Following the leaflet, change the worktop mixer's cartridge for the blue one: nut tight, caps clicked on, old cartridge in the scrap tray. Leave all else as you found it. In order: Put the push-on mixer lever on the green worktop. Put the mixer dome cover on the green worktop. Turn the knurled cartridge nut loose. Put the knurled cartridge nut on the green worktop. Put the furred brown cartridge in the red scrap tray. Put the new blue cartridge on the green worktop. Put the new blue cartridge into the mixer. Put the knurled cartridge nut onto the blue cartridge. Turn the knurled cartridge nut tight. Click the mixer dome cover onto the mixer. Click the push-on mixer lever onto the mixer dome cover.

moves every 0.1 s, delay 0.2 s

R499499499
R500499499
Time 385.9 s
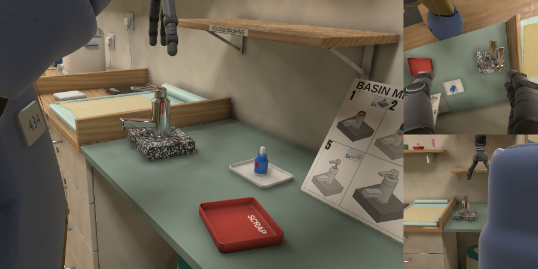C519 R479527492500600500473500596152t500408677i515590678m485590678e524437392

R501499498 B500500502
R503499497500501500500 B500500504
R504499496 B500500506
R506499495500502500500 B500500507
R507499495 B500500509
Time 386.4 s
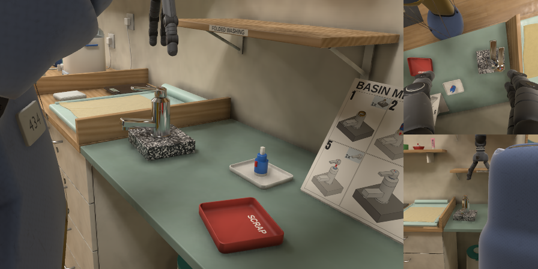C519 R479527492500600500473500596152t500408677i515590678m485590678e525437392

R509499494500502500500 B500500511
R511498493500503500500 B500500512
R512498492500503500500e508498490 B500500514
R513499492500503499500 B500500516
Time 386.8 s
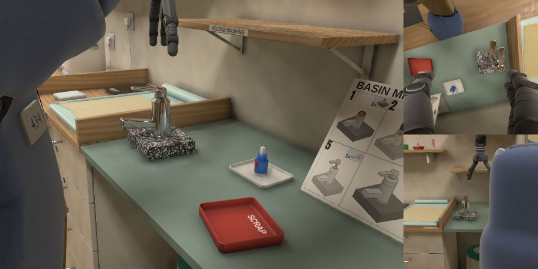C519 R479527492500600500473500596152t500408677i515590678m485590678e527438393

R515499491500504499500 B500500517
R516499491500504500500 B500500518
R517499490500504500500 B500500519
R518499489500504500500e513499486 B500500521
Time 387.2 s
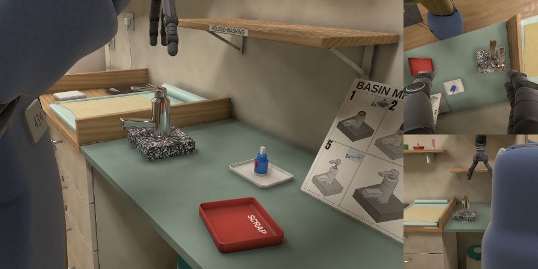C519 R479527492500600500474500596152t500408677i515590678m485590678e530437394

R519499489500504500500e513498486 B500500522
R519499489500504500500e514500486 B500500522
R520499488500505500500e515501486 B500500523
R521499488500505500500e515501485 B500500524
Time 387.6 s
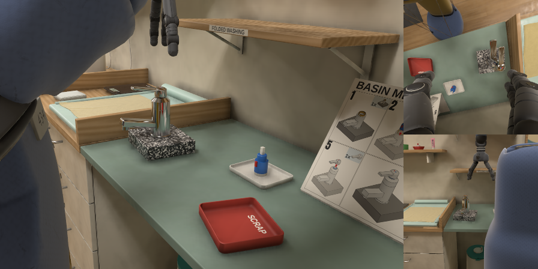C519 R479527492500600500473500596152t500408677i515590678m485590678e533437396

R521499488500505500500e515500485 B500500524
R521500488500505500500 B500500524
R521499488500505499500 B500500525
R522499487499505499500 B500500525
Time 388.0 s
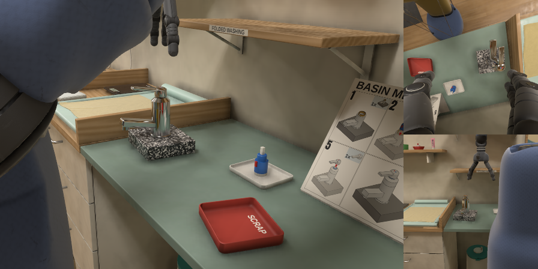C519 R480527491500600501474499596152t500408677i515590678m485590678e538437398

R521499487499505500500e514499484 B500500524
R521499488500505500500 B500500524
R520499488500505500500 B500500524
R520499489500505500500 B500500524
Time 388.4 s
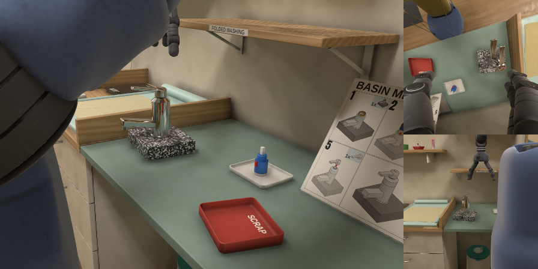C519 R480527491500600500474500597152t500408677i515590678m485590678e541437400

R520499489500504500500e513499485 B500500523
R519499489499504499500e512498485 B500500522
R517499489499504499500e512499487 B500500521
R516499491500504500500e513501488 B500500520
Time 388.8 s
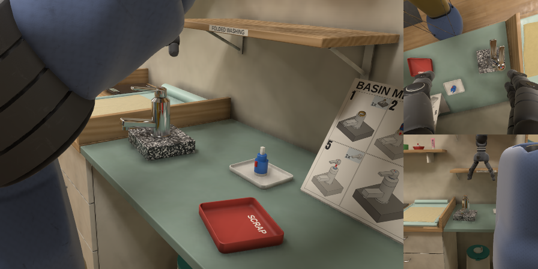C519 R480527491500600500473500596152t500408677i515590678m485590678e545437402

R515499492500504500500e512501488 B500500519
R515499492500504500500e511502489 B500500518
R513499492500503500500e510501490 B500500516
R512499493500503500500 B500500515
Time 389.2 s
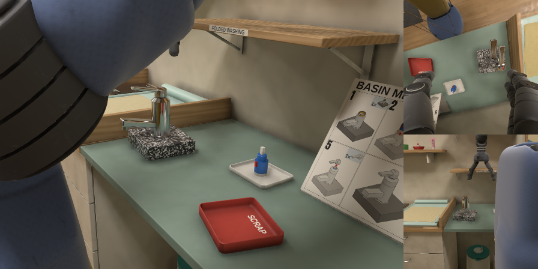C519 R480527491500600500474500596152t500408677i515590678m485590678e547437405

R510499494500503500500 B500500513
R509500495 B500500512
R507499495499502499500 B500500510
R505499496 B500500508
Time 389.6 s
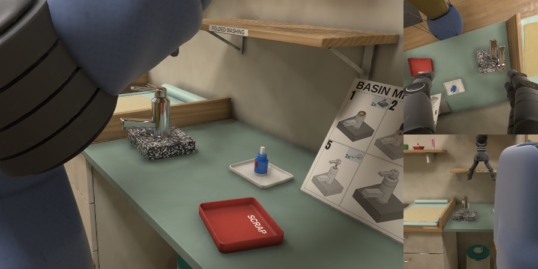C519 R480527491500600501474499597152t500408677i515590678m485590678e550437406

R503499497500501500500 B500500506
R502499498500501500500e504500495 B500500505
R501499499 B500500503
hold
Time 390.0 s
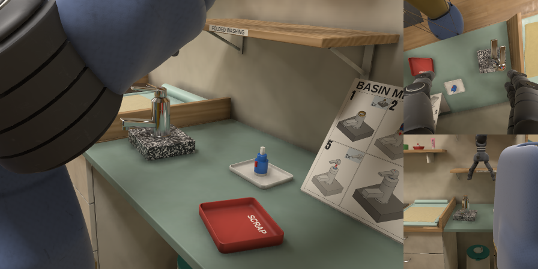C519 R480527491500600500473500596152t500408677i515590678m485590678e550437407

R499499500
hold
hold
R497500502t500501500i500499500m500499500
R493505511500498500500t500509500i500491500m500491500e488491503
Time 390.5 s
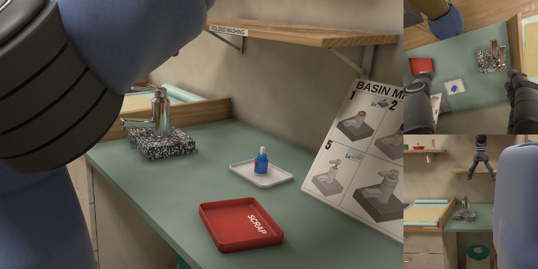C519 R480527491500600500474500596152t500408677i515590678m485590678e550437407

R488511522500495500500t500512500i500488500m500488500e473480506
R481517533500492500500t500511499i500489499m500489499e459474512
R478521541501491500500t500508499i500490499m500490499e457483521
R478522544501491500500t500507500i500489500m500489500e464500529
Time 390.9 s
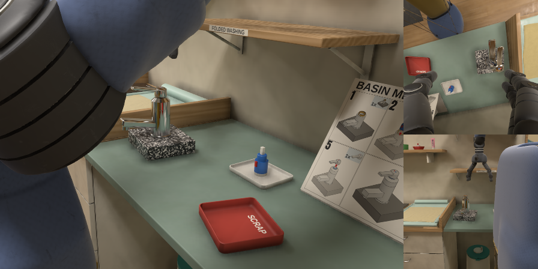C519 R477531498500600499469501595138t500418677i515579679m485579679e539429411

R480522542501491501500t500506500i500488500m500488500e472513533
R484518534501492501500t500506500i500488500m500488500e479514527
R487513524502495500500t500507500i500488500m500488500
R492506511502497500500t500508500i500488500m500488500
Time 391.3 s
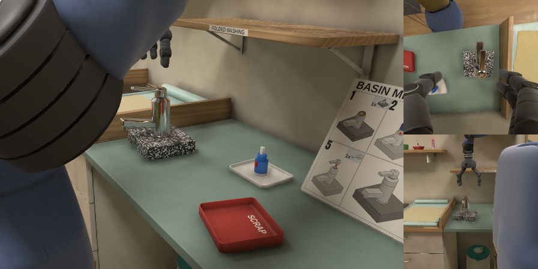C519 R470540516500600498456502590116t500427677i515566678m485566678e525431424

R496501503t500508500i500488500m500488500
Rt500509500i500495500m500495500
Rt500509500i500495500m500495500
Rt500510500
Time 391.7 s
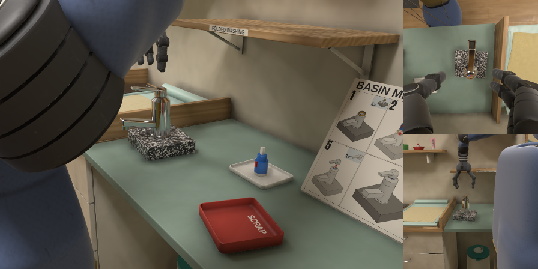C519 R467543521500600500453500588092t500437677i515552678m485552678e523432426

Rt500509500
R498499499t500504500i500494500m500494500
R497498499t500502500i500499500m500499500
Rt500506500i500496500m500496500
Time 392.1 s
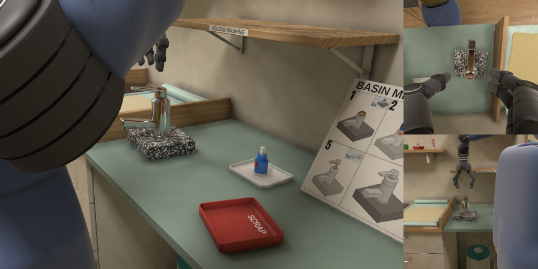C519 R467543521500600500453500588078t500448677i515549678m485549678e523432426

Rt500502500i500502500m500502500
hold
hold
R508514503t500509500i500491500m500491500
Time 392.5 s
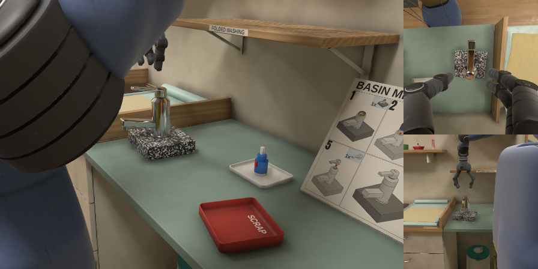C519 R467543521500600500453500588073t500451677i515547678m485547678e523432426

R516528506t500512500i500488500m500488500
R515537505t500512500i500488500m500488500e512522511
R509537503t500512500i500488500m500488500e509520511
R503530500t500512500i500488500m500488500
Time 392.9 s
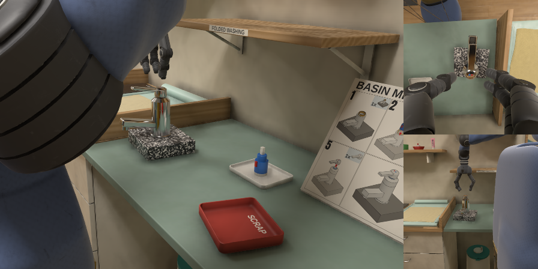C519 R472553523500600500453500588053t500461677i515537678m485537678e526438429

R500521500t500513500i500488500m500488500
R499510499t500508500
Rt500507498i500494499m500495499
R499499499t500515494i500489496m500489496
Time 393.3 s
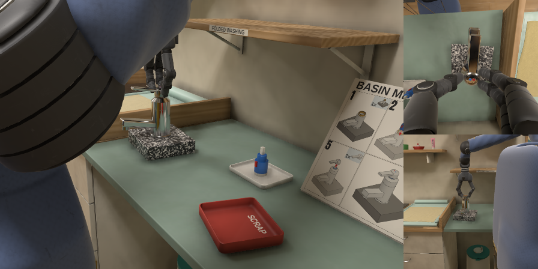C519 R473563523500600500453500588028t500474677i515525678m485525678e529444432

Rt500524489i500481493m500482493
Rt500524489i500481493m500481493
Rt500525489i500479493m500480493
hold
hold
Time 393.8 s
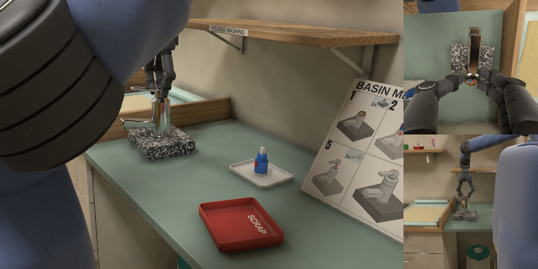C519 R473563523500600500453500588024t500477676i515524678m485523678e529444432

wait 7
R499492500
R499485499
R500477497
R501475492
R506482479e511488483
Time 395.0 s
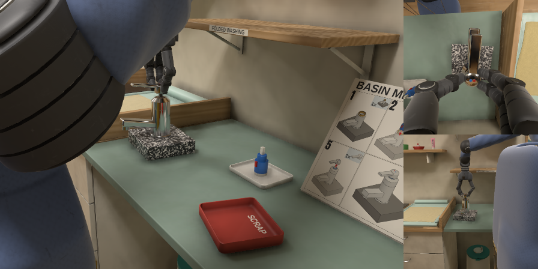C519 R473558522500600500453500588024t500477676i515524678m485523678e529441430

R512494463e524491476
R517508451t500524490i500477491m500486495e536499472
R519519445i500475490m500489496e541506472
R518529446i500474489m500492497e540513476
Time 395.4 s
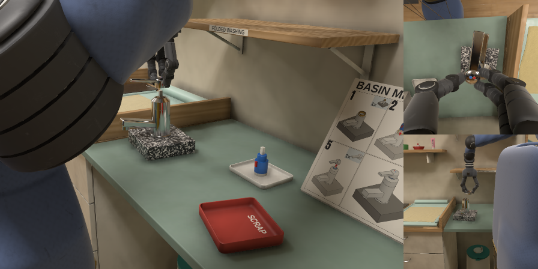C519 R478555508500600501453499588021t500477676i515527679m485516676e538437419

R517536449e537518481
R515540452e534521484
R514541453e532523486
R515541454e531524486
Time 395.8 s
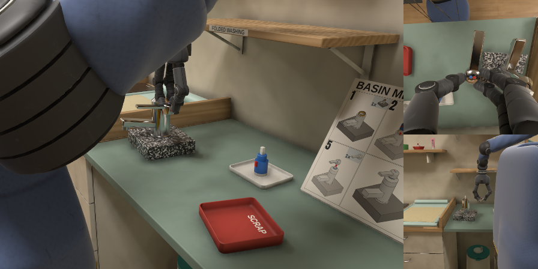C519 R485570486500600501453499588021t500478676i515527679m485517676e554443409

R514540456e528524487
R511538465e522524492
R507536477e515525500
R502535489e509526508
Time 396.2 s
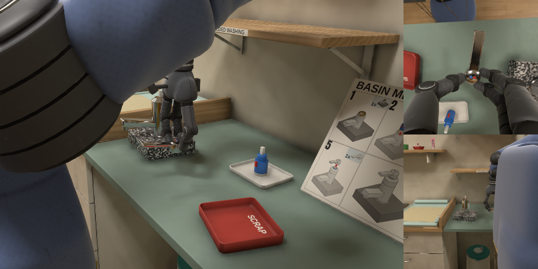C519 R491588468500600501453499588021t500478676i515527679m485517676e565453404

R499533497e505525512
R498526500i500473489m500492498
R499516499
R499507499
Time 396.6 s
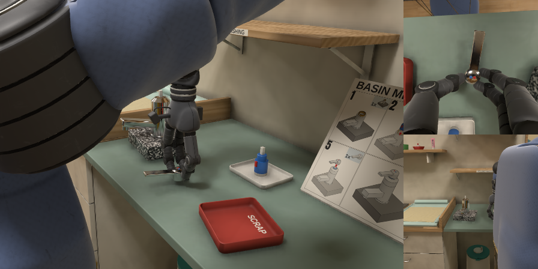C519 R491602465500600500453500588021t500478676i515527679m485517676e567462408

hold
hold
R499500499t500512496i500486496m500496499
R499498499t500501500i500499500m500499500
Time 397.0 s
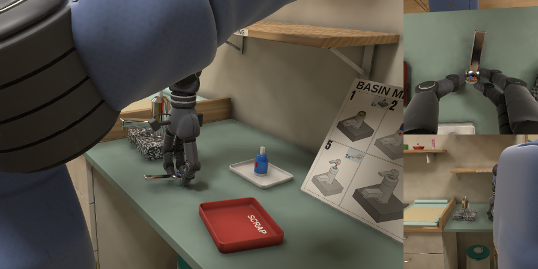C519 R491603465499600501453499588021t500478676i515527678m485517676e568464408

Rt500498500i500501500m500501500
Rt500497500i500502500m500503500
Rt500497500i500503500m500504500
Rt500492500i500507500m500512501
Rt500484500i500515499m500522501
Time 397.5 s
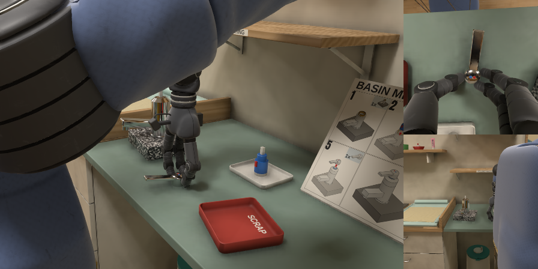C519 R491603465500600500453500588027t500474676i515530679m485519676e568463408

R499497500t500478500i500520499m500527501
R498487500t500482500i500514499
R498475501i500507500
R497466503i500501500e496477488
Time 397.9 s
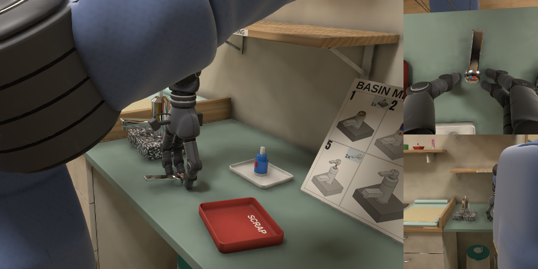C519 R492602465500600500453500588066t500456676i515546678m485542678e568462407

R496461508e492474489
R492459521e486476498
R487459534e480479507
R484460542e475481513
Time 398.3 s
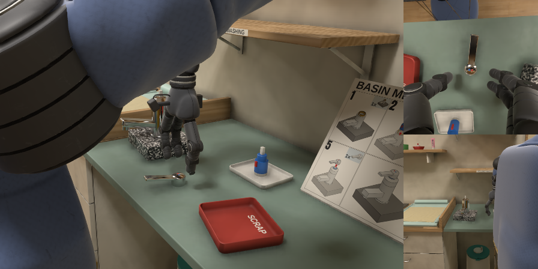C519 R491590466500600501453499588077t500449676i515550678m485549678e565454404

R483460543e474482514
R483459542e473482514
R483459543e471483515
R483464545e468487519
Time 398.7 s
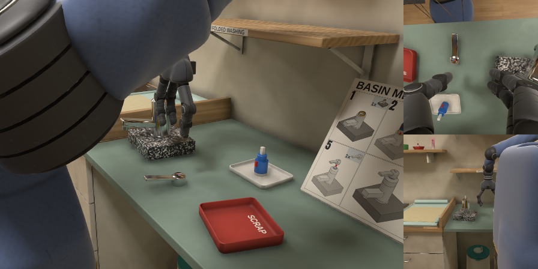C519 R485571485500600500453500588077t500449676i515550678m485549678e552442410

R481470549e465490523
R480480552e463497529
R480490552e463503532
R483497544e468507528
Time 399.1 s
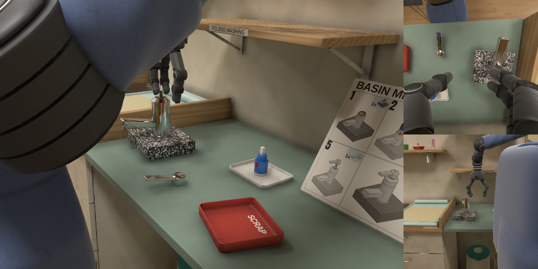C519 R479556505500600499453500588077t500449676i515550678m485549678e537437420

R487500533
R493500516
R498499504
hold
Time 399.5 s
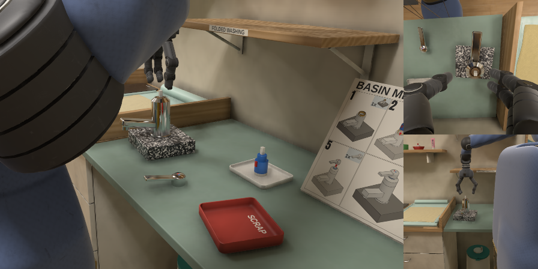C519 R473556523500600499453501588077t500449676i515550678m485549678e527440430

hold
hold
hold
R499500500
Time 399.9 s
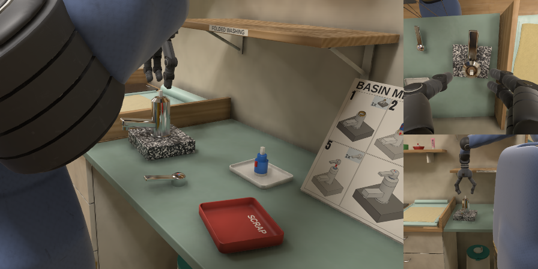C519 R473555523500600500453500588077t500449676i515550678m485549678e527439429

R499500500
hold
hold
R498512499t500509500i500492500m500492500
R498525499t500512500i500488500m500488500
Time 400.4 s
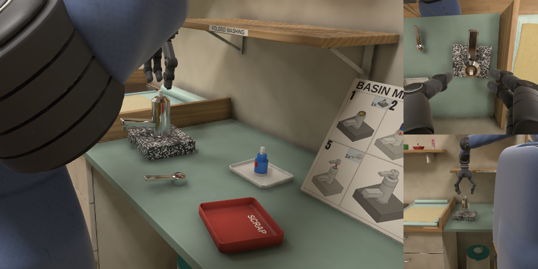C519 R473556523500600500453500588077t500449676i515550678m485549678e527440430

R499531500t500512500i500488500m500488500
R500528500t500512500i500488500m500488500e503516510
R499522499t500501500i500499500m500499500
R498515499t500507499i500495499m500495499
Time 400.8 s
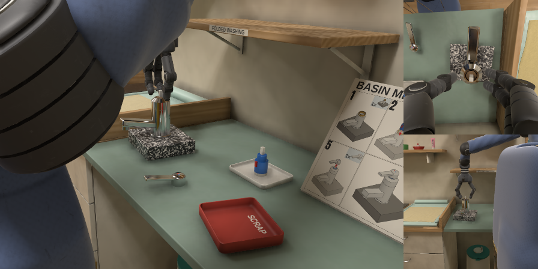C519 R473568523500600500453500588051t500463676i515537678m485536678e529446433

R498508499t500508498i500494499m500495499
R499502499t500510498i500493499m500493499
Ri500493499m500493499
Rt500510498m500492499
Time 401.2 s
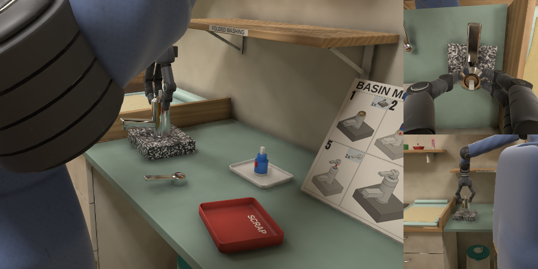C519 R473572523500600500453500588048t500464676i515535678m485535678e530449434

Rt500511498i500492499m500491499
Rt500512497i500491498
hold
Rt500513497i500490498m500490498
R499499500
R499494500t500515497i500489498m500488498
R499488500
R499478499t500517496i500487497m500487497
R499472499
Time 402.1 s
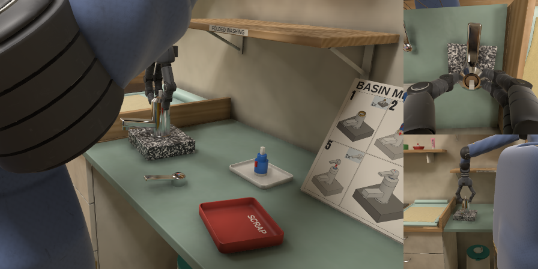C519 R473571523500600500453500588047t500465676i515535678m485535678e530448434

R499468499t500518495i500485497m500485497e493482492
R500468497
R507475487t500520494i500484496m500484496
R516487475
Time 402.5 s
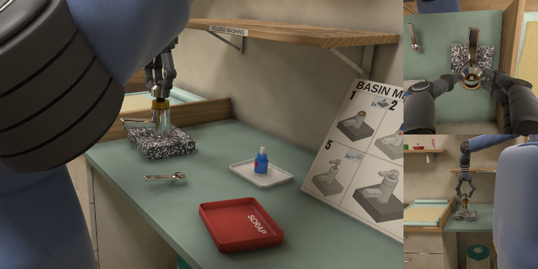C519 R473559523500600500453500588047t500465676i515534678m485534678e528440430

R526500462t500521493m500483495e533496472
R532511453t500522493i500483495m500482495e541500468
R533521450e544507469
R532528451t500523493i500481495m500481495e543513472
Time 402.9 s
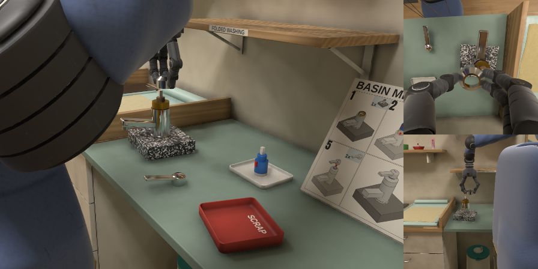C519 R481555511500600501453499588046t500465676i515534678m485534678e541437417

R530533454e540517474
R529534456t500525492i500480495m500480494e537518474
R529535456e536519474
R529534455e535520473
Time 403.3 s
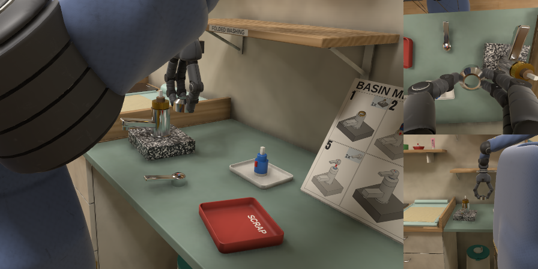C519 R494568490500600501453499588046t500465676i515534678m485534678e558443404

R528534455e533521473
R526534459e530521474
R520532469
R512532480
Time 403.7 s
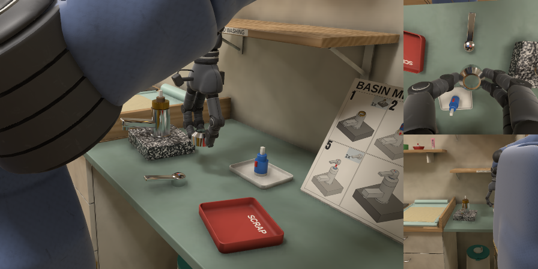C519 R507583470500600501453499588046t500465676i515534678m485534678e571451392

R504532492
R500533498e505522512
R499525500
R499515499
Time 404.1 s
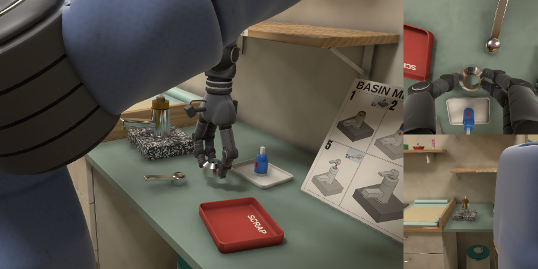C519 R512598463500600500453500588046t500465676i515534678m485534678e576461392

R499507499
hold
hold
R499501500t500520494i500484496m500484496
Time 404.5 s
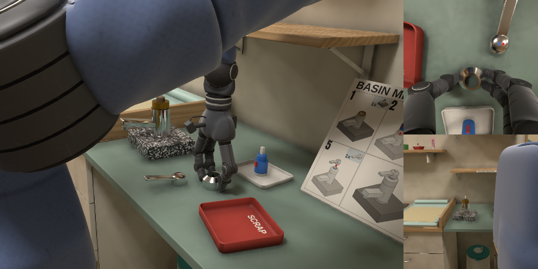C519 R512603463500600500453500588046t500466676i515534678m485534678e577463394

R499499500t500507498i500495499m500494499
Rt500499500i500501500m500501500
Rt500498500i500502500m500502500
Rt500497500i500503500m500503500
R498497499t500496500i500504500m500504500
R498486500t500489500i500511500m500511500
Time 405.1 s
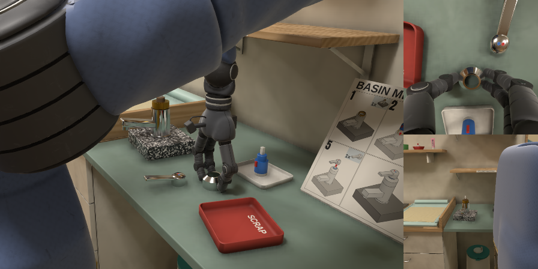C519 R512603463500600500453500588051t500463676i515537678m485537678e577463393

R498472501500501500500i500509500m500509500
R494463505500506500500i500506500e493478491
R489459512500512500500t500498500e488476497
R480459526499517499500e481480512
